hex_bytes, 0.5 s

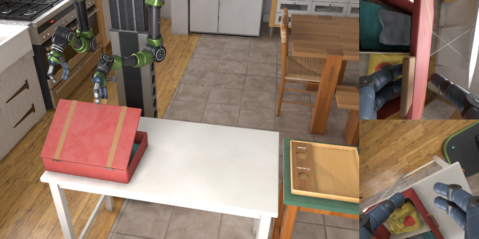R -650 949 1809, -1 100 -7, 60 7 80, 42, tips 0 -30 146, 12 29 147, -12 29 146. L -399 963 1583, 2 69 -72, -18 -71 -68, 32, tips 0 25 145, 12 -24 147, -12 -24 146. Base. Camera 1232, -1 56 83, 100 1 0

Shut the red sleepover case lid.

800800800800800800A9B8008008008008008008008008007EA61F8877C880C7FAC10800800800800800800800800800800800800
